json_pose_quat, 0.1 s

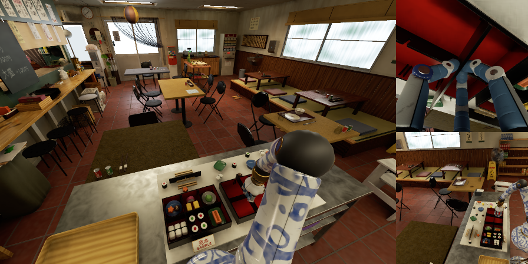R 380 -276 900, 14 -2 -99, 2 100 -2, 2, tips 0 -13 146, 6 3 146, -6 3 146. Base. Camera 24 122 1599, 79 -27 -55, -32 -95 0
{"arm": {"position": [0.380, -0.276, 0.900], "rotation": [0.071, 0.011, 0.997, -0.010], "gripper": 0.002, "thumb": [0.000, -0.013, 0.146], "index": [0.006, 0.003, 0.146], "middle": [-0.006, 0.003, 0.146]}, "base": [0.000, 0.000, 0.000]}

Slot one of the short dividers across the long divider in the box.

{"arm": {"position": [0.379, -0.276, 0.896], "rotation": [0.057, 0.011, 0.998, -0.010], "gripper": 0.000, "thumb": [0.000, -0.001, 0.140], "index": [-0.007, -0.004, 0.138], "middle": [0.007, -0.004, 0.138]}}
